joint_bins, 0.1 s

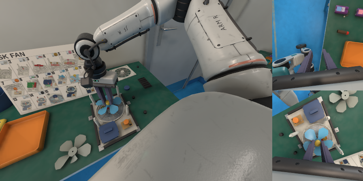R joints 124 30 -123 107 -65 69 113, 427 -132 84, 0 0 -100, 75 66 0, 24. L joints 107 80 -87 130 105 -103 -38, 316 327 135, 0 0 -100, 100 1 0, 40. Torso joints 274. Base. Head -42 46. Camera 130 -54 444, 52 -46 -72, -67 -74 0

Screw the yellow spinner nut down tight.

128 128 128 128 128 128 128 69 128 128 128 128 128 128 128 79 128 128 128 128 128 128
